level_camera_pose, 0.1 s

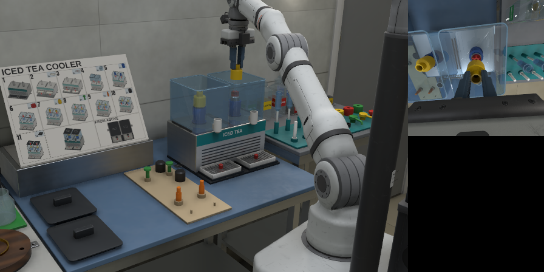R 119 366 1666, 0 100 0, 82 0 57, 20. Camera 691, 1 35 94, 100 -2 0
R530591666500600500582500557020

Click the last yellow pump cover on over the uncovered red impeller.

R530599667499600501582500557000
